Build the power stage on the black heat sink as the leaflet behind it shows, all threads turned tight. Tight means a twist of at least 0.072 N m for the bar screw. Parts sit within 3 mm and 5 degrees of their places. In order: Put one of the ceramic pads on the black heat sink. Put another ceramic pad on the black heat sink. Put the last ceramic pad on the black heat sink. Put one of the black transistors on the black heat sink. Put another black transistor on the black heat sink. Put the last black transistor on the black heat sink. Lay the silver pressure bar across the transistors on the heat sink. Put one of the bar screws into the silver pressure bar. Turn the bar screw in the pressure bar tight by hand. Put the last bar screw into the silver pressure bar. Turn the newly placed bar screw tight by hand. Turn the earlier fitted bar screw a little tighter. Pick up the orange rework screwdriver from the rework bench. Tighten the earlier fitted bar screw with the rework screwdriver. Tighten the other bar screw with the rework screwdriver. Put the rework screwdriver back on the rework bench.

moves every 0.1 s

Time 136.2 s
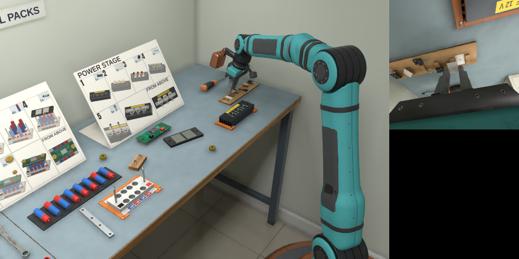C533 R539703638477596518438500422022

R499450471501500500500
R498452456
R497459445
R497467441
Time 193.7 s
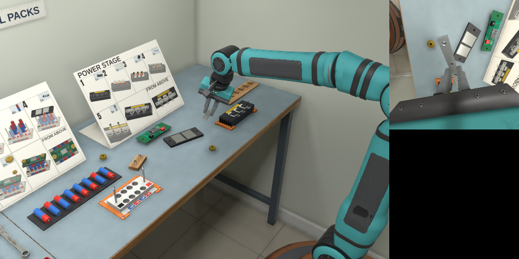C533 R513684556477595520410471532015

R549498558503518491500
R549497559504518484500
R550496560505518479500
R549501559505517476500
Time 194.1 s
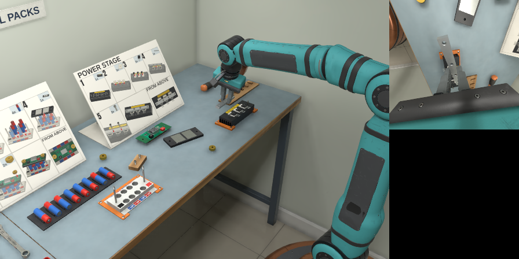C533 R531684578500596527415486550015

R546507556506516477500
R538519546505512482500
R528528534504509488500
R517530519
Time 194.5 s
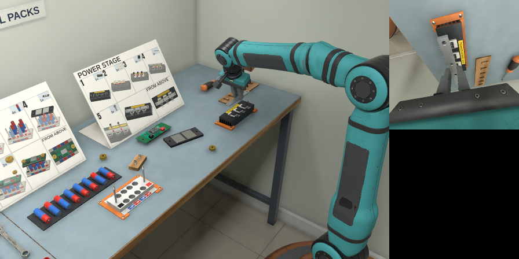C533 R544691594523593530422499562015

R508526509
R503515503
hold
hold
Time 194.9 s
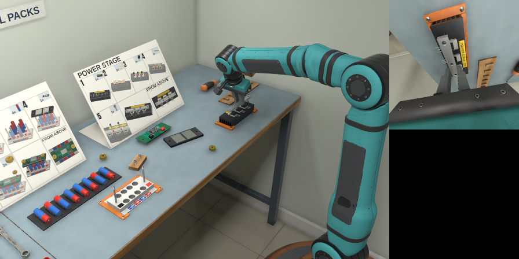C533 R545697595524592530422500563015

R501499499
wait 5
R501500499
R501502500
R501504500
R501505500
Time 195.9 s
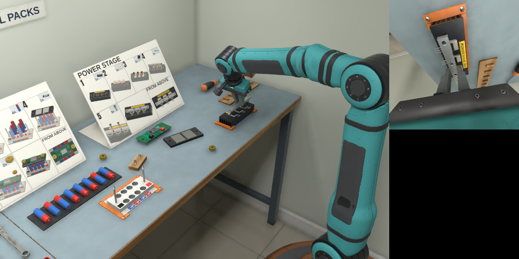C533 R545698595524592530422500562015

R501505499
R501504499
R501504499
R501504499
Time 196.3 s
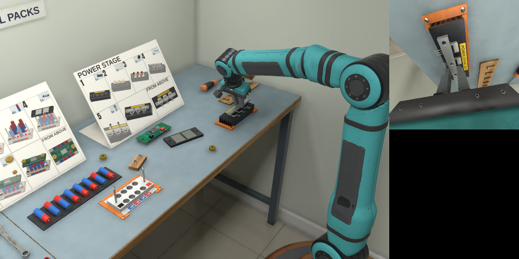C533 R545700595524592530422500562015

R501504499
R501503499
R501503499
R501503499
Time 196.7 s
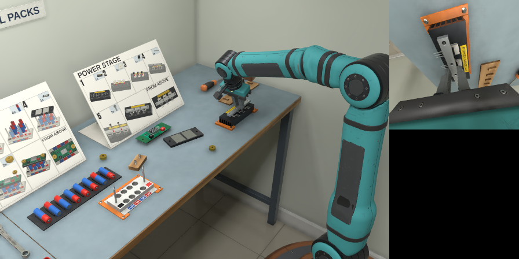C533 R545702595524592530422500562015

R501502500
R501501500
hold
hold
R501499499500500500511
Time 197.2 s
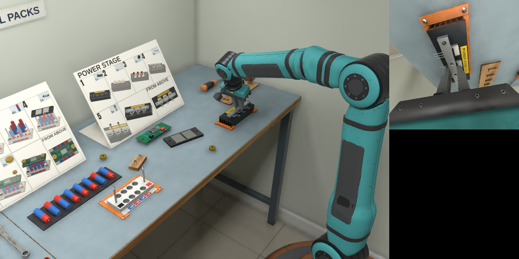C533 R545703595524592531422500563015

hold
hold
hold
R500495499
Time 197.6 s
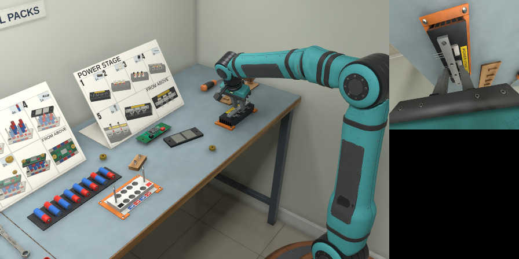C533 R545703595524592530422500563026

R500488499
R496476495500499501500
R490463490499497502500
R479457480497494505497
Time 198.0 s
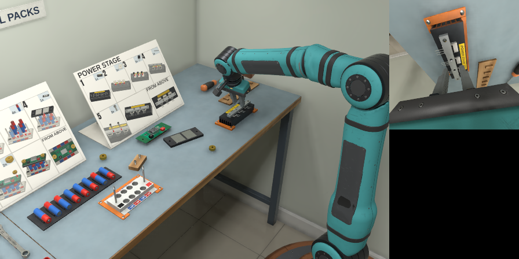C533 R543696594523592530421499561026

R465460469495489511500
R453469460494485517500
R446478454495481522500
R443486452496479522500
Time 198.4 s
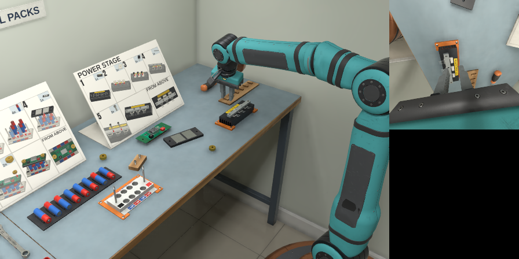C533 R528684581502596527413489548023

R442492451498478519500
R442497451499478513500
R443499451500478507500
R444500452501478503500
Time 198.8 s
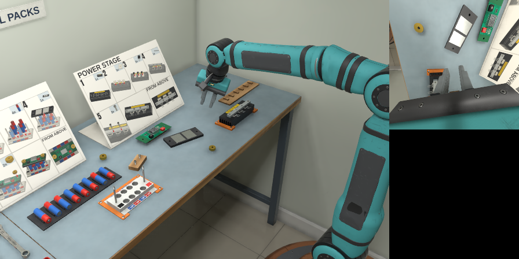C533 R507682564479595522406474523023

R444500452502478500500
R444499452502478500500
R444499452502479499500
R445499452501479498500
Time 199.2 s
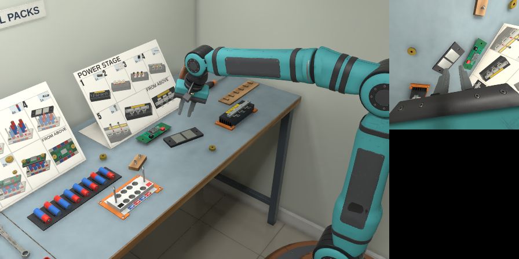C533 R487682547474595518403474497023

R445501453500480494500
R445504454498481490500
R446508455496482486500
R448515456494483484500
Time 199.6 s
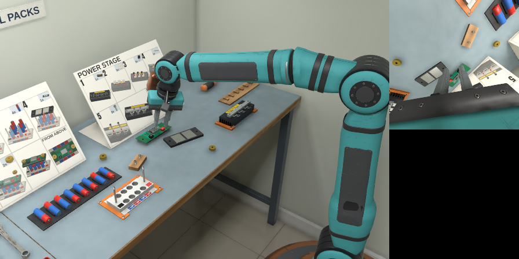C533 R467684530482598512405485474023

R450523457493484484500
R457532463493486486500
R467540471494489490500
R479540481495493494500
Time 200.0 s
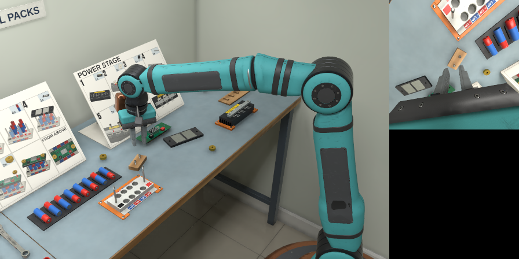C533 R451694517498600502409499458023

R490534489497496498500
R496522495
R500510498
hold
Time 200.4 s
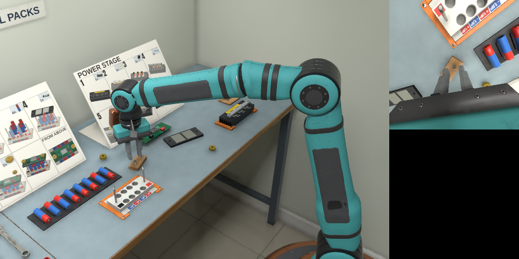C533 R448704514500600500411500454023

R501500499
hold
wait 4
R501505500
R500510500
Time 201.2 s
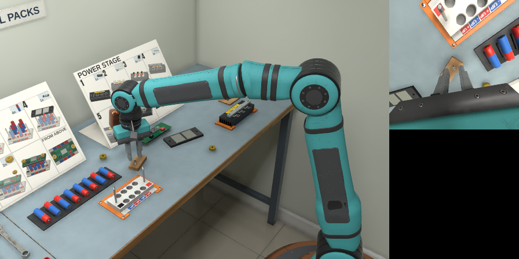C533 R448705514500600500411500454023

R500512500
R501509499
hold
hold
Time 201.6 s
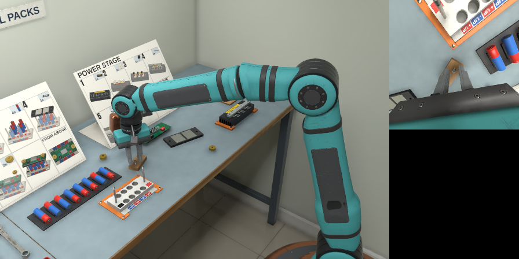C533 R448709514500600500411500454023

hold
R500499499500500500477
hold
hold
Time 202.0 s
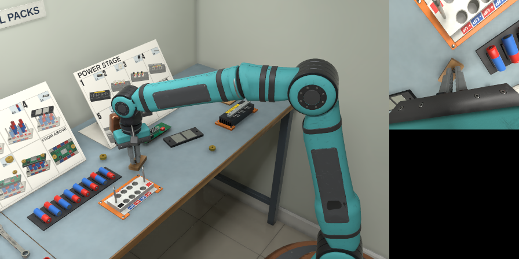C533 R448709514500600500411500454008

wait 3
R501491500
R502482500
R505467502501497501500
R510455506501493501500
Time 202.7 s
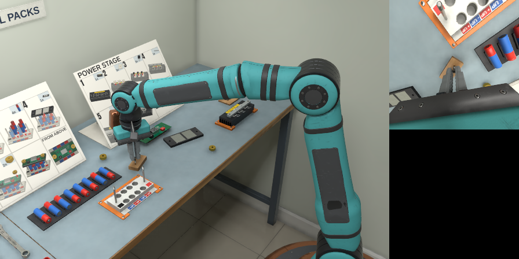C533 R448704515500600500411500454008

R521450515502484504500
R531453523504476507500
R538464529507470510500
R540474530510468511500
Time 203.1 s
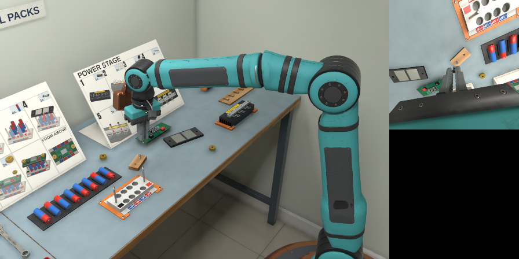C533 R458688522492600503427496432008

R539483531512468510500
R539489530513468509500
R538493529514467506500
R538495528514467503500
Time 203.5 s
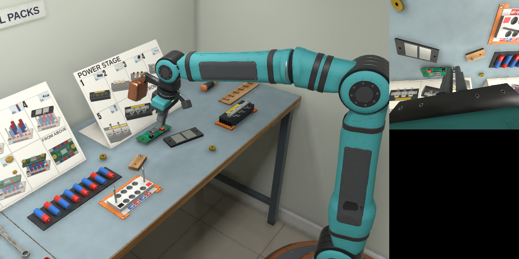C533 R471683533477597511460501408008

R537496528514467500500
R536498528513467497500
R535499527513466494500
R535500527512466492500
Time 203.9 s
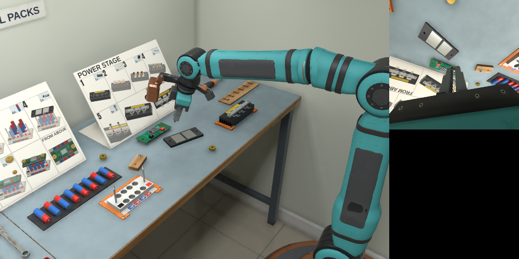C533 R484683544473595517502518402008

R535500527512466492500
R535501527511467492500
R535501526511467491500
R535500526511467491500
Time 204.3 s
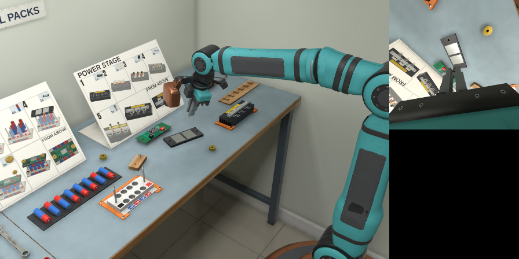C533 R496683554475595519544529415008

R535500526511467490500
R535501527510467490500
R535501527508467488500
R536501528505467487500
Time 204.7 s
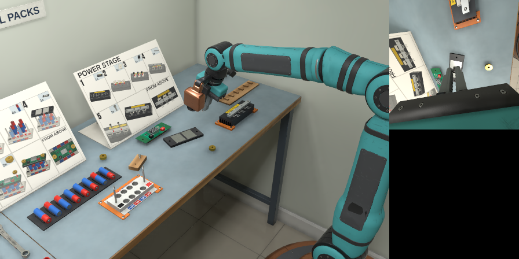C533 R509684564478595521578530445008

R537500528502467485500
R538500529499467485500
R539500530497467485500
R541499532495467486500
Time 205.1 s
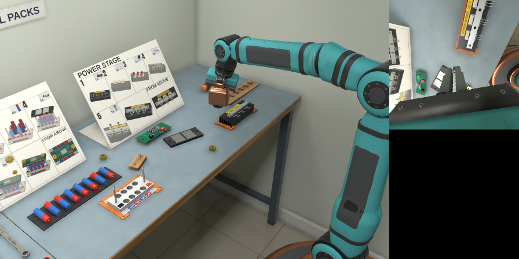C533 R522684575487598514597515482008

R543501534493468487500
R543504534492470489500
R537514529493474492500
R529523522496479495500
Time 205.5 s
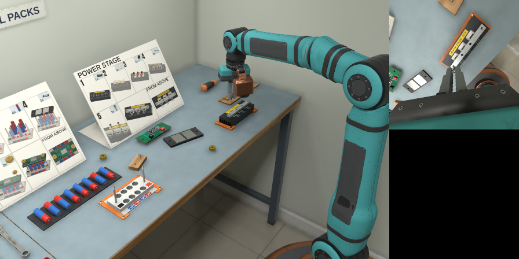C533 R537687587497600502598502520008

R518526513498487497500
R509523506
R503515501500498499500
hold
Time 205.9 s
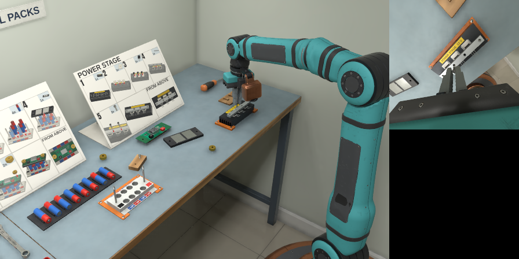C533 R541695591500600500595500531008

hold
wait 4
R501500499
R501502499
R501504499
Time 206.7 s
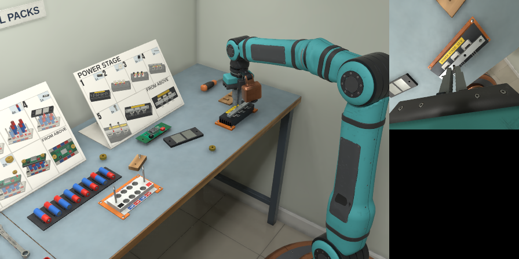C533 R541696591500600500595500531008

R500505499
R500505499
R501504499
R501504499
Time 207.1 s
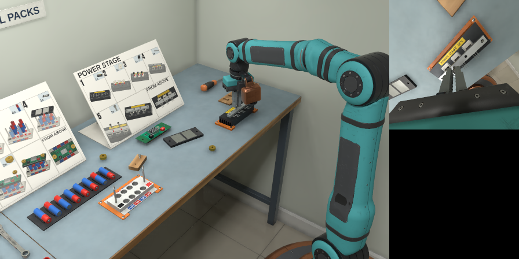C533 R541699591500600500595500531008

R501504500
R501505500
R501504500
R501504499
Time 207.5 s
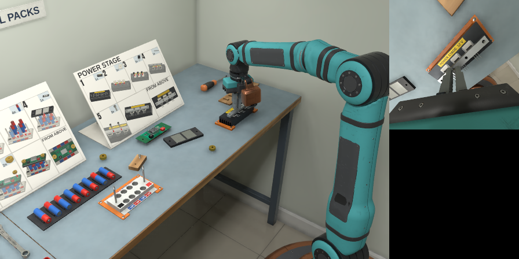C533 R541701591500600500595500531008

R501503499
R501502499
R501501499
R501499499
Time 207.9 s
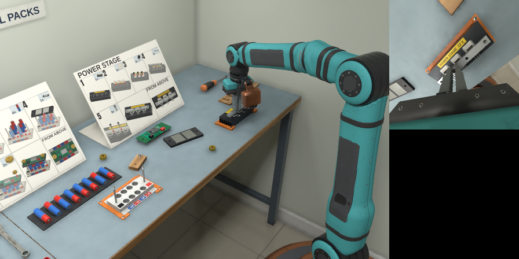C533 R541702591500600500595500531008

hold
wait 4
R501499499500523500500
R501499499500545500500
R501499499500561500500
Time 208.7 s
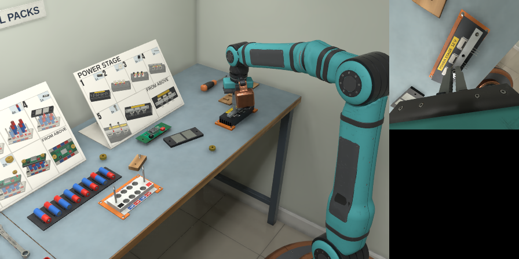C533 R541702591500600500600500497008

R501499499500564500500
R501499499500564501500
R501499499500564501500
R501499499500564501500
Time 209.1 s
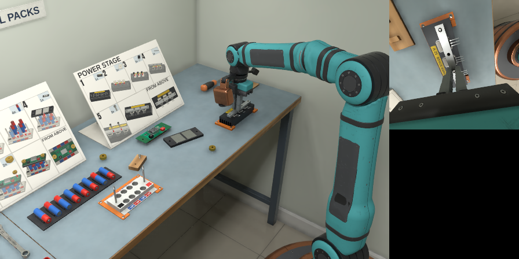C533 R541702591500600500567500426008

R501499499500565500500
R501498499500565500500
R501498499501565500500
R500498499501564500500
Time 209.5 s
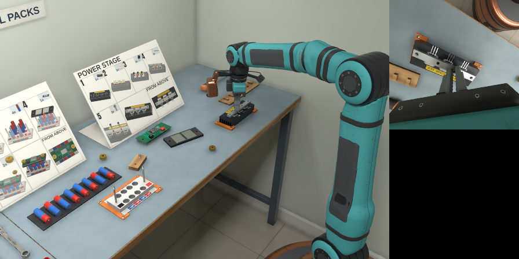C533 R541702591500600500492500400008

R500498499501564500500
R500498499500564501500
R500498499501565501500
R501498499501565500500
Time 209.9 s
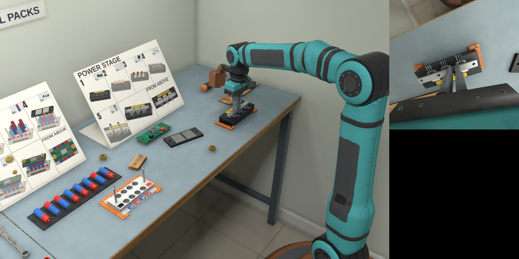C533 R541702590500600500422500437008

R501498499500565500500
R501498499500564500500
R501498499500564500500
R501498500500565500500
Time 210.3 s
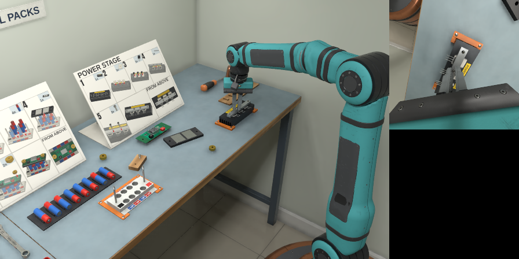C533 R541702590500600500401500513008

R501498500500565500500
R501498500500565500500
R501498500500564500500
R501498500500564500500
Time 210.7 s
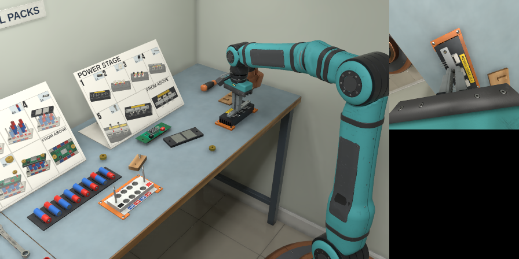C533 R541702591499600500442500581008

R501498500500565500500
R501498499500565500500
R501498499500565500500
R501498499499564500500
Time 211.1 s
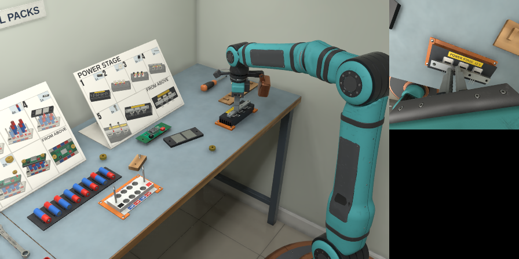C533 R541702591500600501520499598008

R501498499499564500500
R501498500499554500500
R501498499500533500500
R501498499500514500500
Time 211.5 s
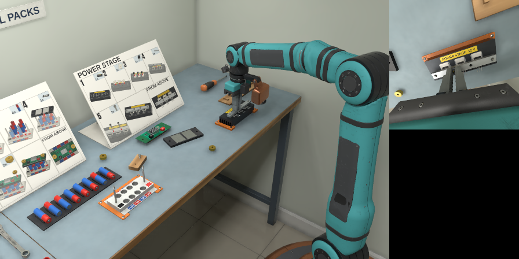C533 R541702591500600500571500571008

hold
hold
hold
R501498499500500500510
R501498499500500500507
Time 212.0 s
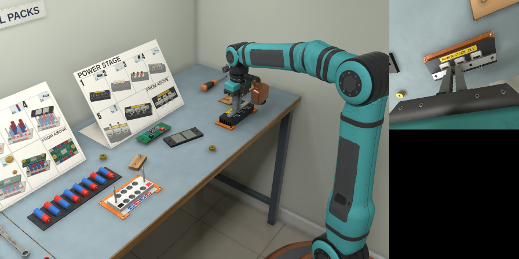C533 R541702591500600500572500570013

hold
hold
R501499500500490500500
R501499500500468500500
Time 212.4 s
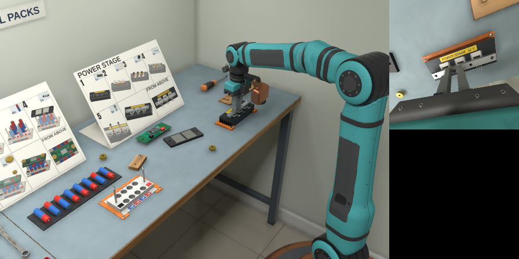C533 R541702591500600500570500572015

R501499499500449500500
R501499499500438500500
R501498499500436500500
R501498499500435500500
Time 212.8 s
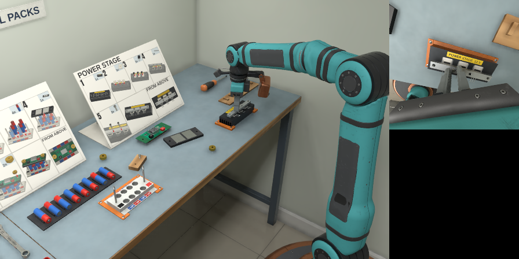C533 R541702591500600500507500600015

R500499499500435500500
R500499499500435500500
R501499499500435500500
R501498499500436501500
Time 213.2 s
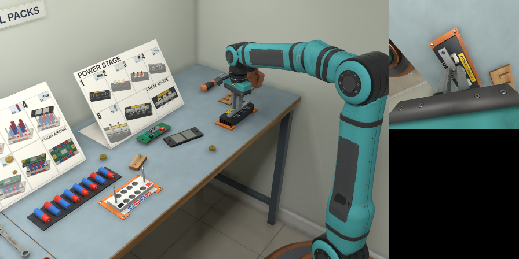C533 R541702591501600499432501573015

R501498499501436501500
R501499499501435501500
R501499499501435500500
R501499499500435500500
